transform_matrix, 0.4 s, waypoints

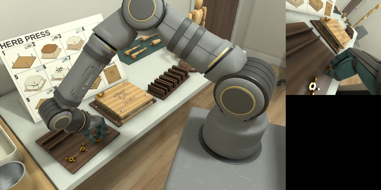R 442 27 30, 0 0 -100, -28 -96 0, 5, tips 13 29 104, 18 46 105, 3 48 106. Base. Camera 112 434 586, 30 -73 -61, -93 -36 -2
matrix: 0.959 -0.283 0.001 0.442 -0.283 -0.959 0.001 0.027 0.001 -0.001 -1.000 0.030; gripper: 0.005; thumb: 0.013 0.029 0.104; index: 0.018 0.046 0.105; middle: 0.003 0.048 0.106
base: 0.000 0.000 0.000

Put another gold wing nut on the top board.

matrix: 0.959 -0.284 -0.002 0.435 -0.284 -0.959 0.000 -0.007 -0.002 0.001 -1.000 0.067; gripper: 0.000; thumb: 0.013 0.035 0.102; index: 0.017 0.043 0.104; middle: 0.003 0.044 0.104
